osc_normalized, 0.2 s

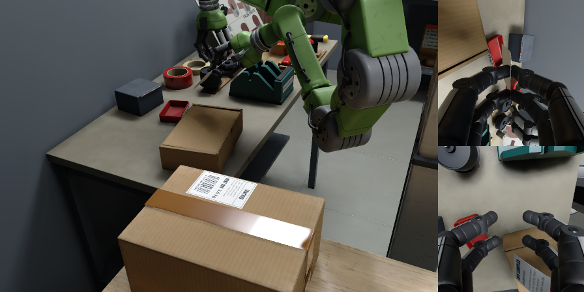R 551 -146 185, -7 0 -100, -100 6 7, 31, tips 19 -24 146, 18 23 146, -18 23 146, -18 -23 146. L 478 -22 213, 82 -5 -57, 57 -3 82, 0, tips 18 3 145, 18 -6 145, -18 -5 146, -18 4 146. Base. Camera -40 948 665, 40 -73 -55, -89 -45 -5

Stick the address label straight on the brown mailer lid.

[-0.002, -0.001, 0.001, 0.000, 0.000, 0.000, 0.47, 0.000, 0.000, 0.000, 0.000, 0.000, 0.000, 0.000, 0.000, 0.000, 0.000, 0.000, 0.000, -0.002, -0.001, 0.001, 0.000, 0.000, 0.000, 1.00, 0.000, 0.000, 0.000, 0.000, 0.000, 0.000, 0.000, 0.000, 0.000, 0.000, 0.000, 0.000, 0.000, 0.000, 0.000]
